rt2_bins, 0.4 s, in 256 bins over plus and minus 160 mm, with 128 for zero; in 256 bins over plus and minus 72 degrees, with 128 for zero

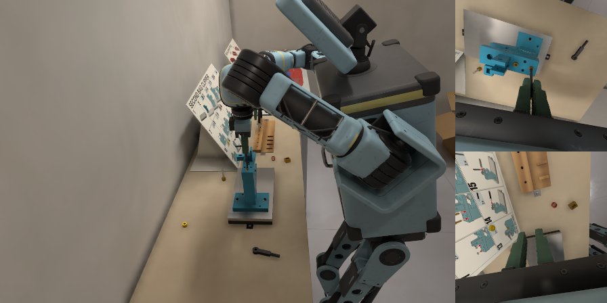R 367 -409 221, 0 0 -100, -100 0 0, 16. L 355 -37 284, 2 0 -100, -5 100 0, 5. Base. Camera 216 900 851, 18 -84 -52, -98 -14 -11

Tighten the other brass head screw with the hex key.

0 128 128 128 128 128 128 219 128 128 128 127 128 48 254 128 128 128
